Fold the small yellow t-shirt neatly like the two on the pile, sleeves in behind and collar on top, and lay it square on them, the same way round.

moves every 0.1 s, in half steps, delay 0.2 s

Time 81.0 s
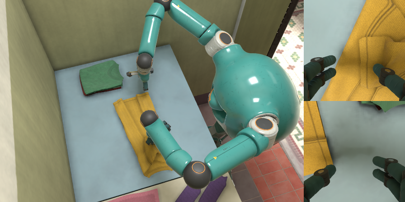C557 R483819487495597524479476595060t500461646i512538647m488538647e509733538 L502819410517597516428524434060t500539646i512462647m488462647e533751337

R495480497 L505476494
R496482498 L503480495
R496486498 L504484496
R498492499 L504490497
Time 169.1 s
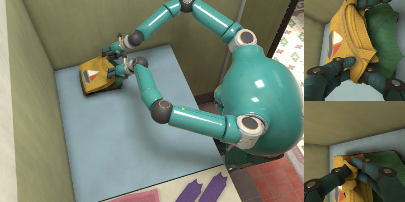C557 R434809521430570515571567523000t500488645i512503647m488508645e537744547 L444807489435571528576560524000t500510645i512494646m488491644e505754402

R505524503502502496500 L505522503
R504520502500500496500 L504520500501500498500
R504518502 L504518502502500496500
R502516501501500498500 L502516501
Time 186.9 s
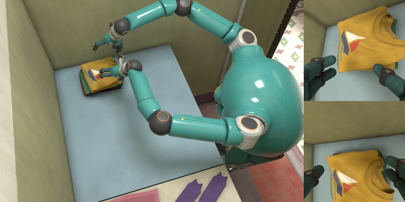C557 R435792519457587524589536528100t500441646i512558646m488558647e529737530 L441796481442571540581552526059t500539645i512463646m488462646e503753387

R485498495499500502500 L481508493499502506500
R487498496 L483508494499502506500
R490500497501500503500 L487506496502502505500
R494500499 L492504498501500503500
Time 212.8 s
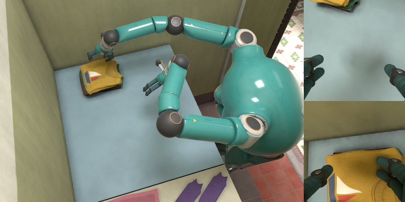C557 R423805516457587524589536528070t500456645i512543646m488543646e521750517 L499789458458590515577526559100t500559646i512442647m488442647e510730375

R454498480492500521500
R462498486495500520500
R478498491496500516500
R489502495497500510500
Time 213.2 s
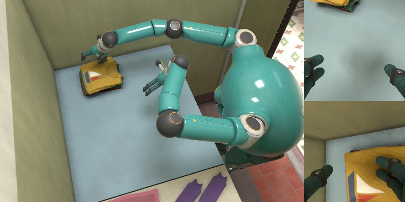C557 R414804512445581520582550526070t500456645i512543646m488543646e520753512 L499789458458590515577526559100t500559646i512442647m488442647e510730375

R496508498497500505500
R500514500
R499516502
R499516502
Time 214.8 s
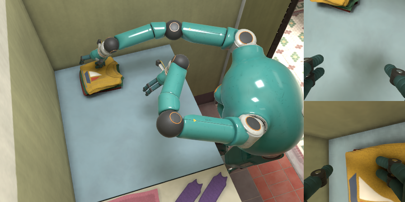C557 R412810511441578519580555525070t500456645i512543646m488543646e520756514 L499789458458590515577526559100t500559646i512442647m488442647e510730375

R500502500
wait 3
R500502500
R500504500
hold
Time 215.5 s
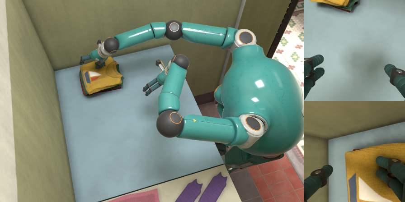C557 R413811511441578519580555525070t500456645i512543646m488543646e520756514 L499789458458590515577526559100t500559646i512442647m488442647e510730375

R500502500
R500502500
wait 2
R500504500
R500506500
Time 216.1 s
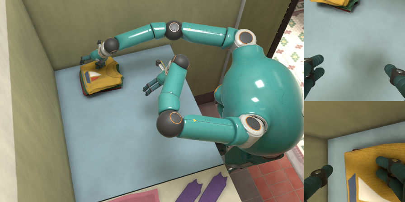C557 R413812511441578519580555525070t500456645i512543646m488543647e520756515 L499789458458590515577526559100t500559646i512442647m488442647e510730375

hold
hold
hold
R498504499
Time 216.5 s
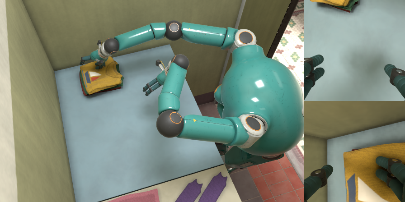C557 R413812511441578519580555525070t500456645i512543646m488543647e520757515 L499789458458590515577526559100t500559646i512442647m488442647e510730375

R498506499
hold
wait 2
R500496500
R500492500
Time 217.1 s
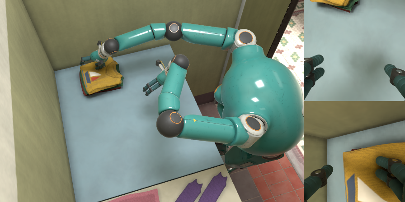C557 R412813511441578519580554525070t500456645i512543646m488543646e520757514 L499789458458590515577526559100t500559646i512442647m488442647e510730375

R500486500
R500484500
R500480500
R500480500
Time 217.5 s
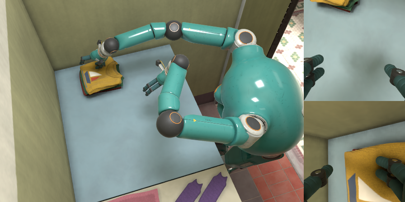C557 R413810511441578519580554525070t500456645i512543646m488543647e520756514 L499789458458590515577526559100t500559646i512442647m488442647e510730375

R499478502
R499476502
R500474500
R500476500
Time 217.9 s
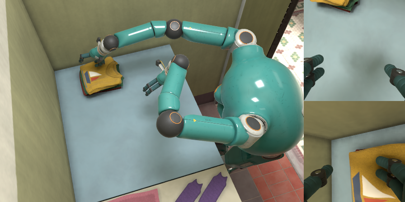C557 R412806511441578519580555525070t500456645i512543646m488543647e520754514 L499789458458590515577526559100t500559646i512442647m488442647e510730375

R500484500
hold
hold
hold
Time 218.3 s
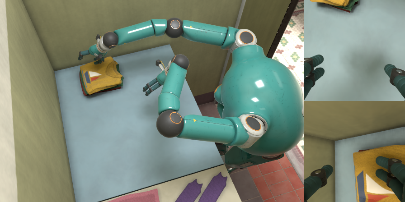C557 R412802511441578519580555525070t500456645i512543646m488543647e520752514 L499789458458590515577526559100t500559646i512442647m488442647e510730375

R502490501501500498500t500492500i500509500m500508500
R506478501502500496500t500483500i500517500m500517500
R519470503501500494500t500479500i500520500m500523500
R535470506501498494500t500483500i500517500
R552470512502498492500t500490500i500511500e527444558
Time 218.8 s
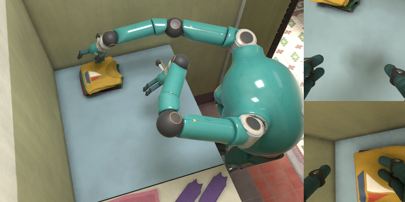C557 R413799511442579519581553526092t500445646i512554647m488554647e521749515 L499789458458590515577526559100t500559646i512442647m488442647e510730375

R566472515502500492500t500495500m500504500
R572474513502500492500m500502500
R570476512502500492500
R564480510500500491500
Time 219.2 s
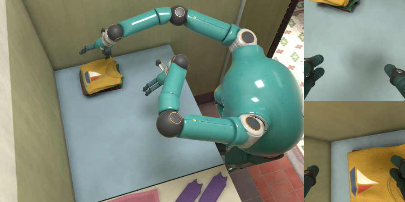C557 R426793514446582520583548527120t500431646i512568647m488568647e528737529 L499789458458590515577526559100t500559646i512442647m488442647e510730375

R556482508500498491500
R550484507501498494500
R547486505501500494500
R543488503499500493500
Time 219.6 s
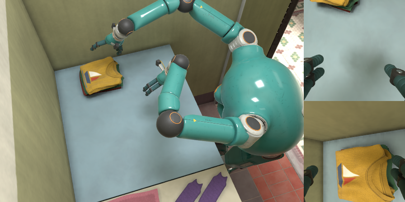C557 R439789516451585520586543528121t500431646i512568647m488568647e535731538 L499789458458590515577526559100t500559646i512442647m488442647e510730375

R541488502
R537490503500498496500
R534494503500498496500
R529494501500500496500e517486511
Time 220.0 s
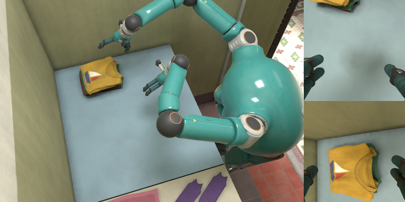C557 R449786516454586519587541528121t500431646i512568647m488568647e540728543 L499789458458590515577526559100t500559646i512442647m488442647e510730375

R524496501e514486507
R521496502499500497500
R517498502499500497500
R509498500
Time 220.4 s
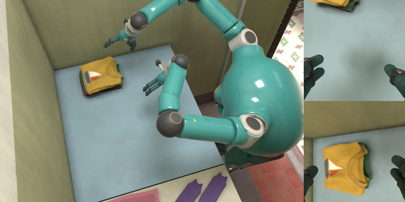C557 R455785516456588519588538528121t500431646i512568647m488568647e544726545 L499789458458590515577526559100t500559646i512442647m488442647e510730375

hold
hold
hold
hold
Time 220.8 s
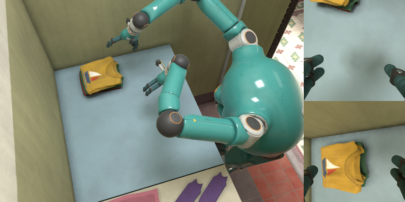C557 R457784516457588519588538528121t500431646i512568647m488568647e544725546 L499789458458590515577526559100t500559646i512442647m488442647e510730375

hold
hold
hold
hold
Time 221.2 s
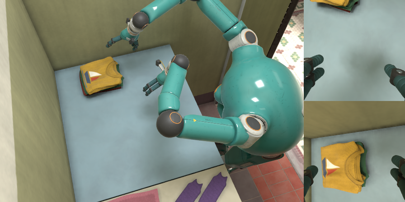C557 R457784516457588519588538528121t500431646i512568647m488568647e544725546 L499789458458590515577526559100t500559646i512442647m488442647e510730375

hold
hold
hold
hold
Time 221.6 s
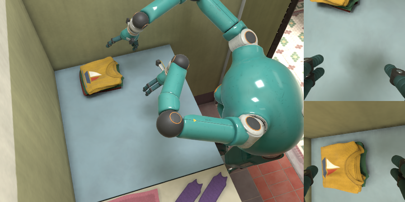C557 R457784516457588519588538528121t500431646i512568647m488568647e544725546 L499789458458590515577526559100t500559646i512442647m488442647e510730375

done
